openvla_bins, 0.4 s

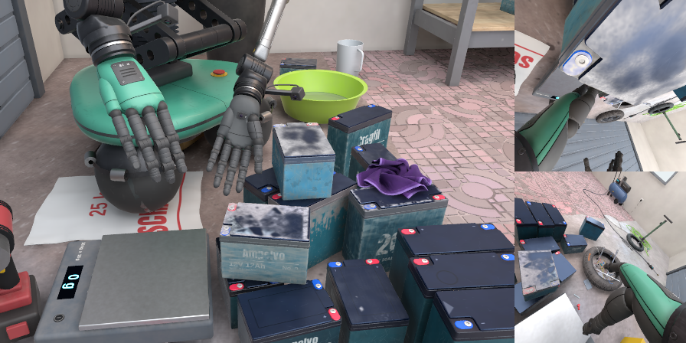R -152 -29 682, 3 86 51, 55 41 -73, 96, tips 14 -7 124, 24 124 115, 4 129 120, -14 127 113, -34 115 94. L -25 -46 856, -4 37 -93, 25 -89 -37, 30, tips 55 -103 74, 27 -143 97, 5 -154 102, -18 -145 97, -39 -121 88. Camera 671, 1 -87 -50

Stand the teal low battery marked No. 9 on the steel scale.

184 155 154 131 180 150 255 128 128 128 128 132 125 128 128 128 128 128 128 127 130 127 128 128 128 128 128 128 79 128 128 128 128 128 128 128 128 128 128 128 128 128 128 128
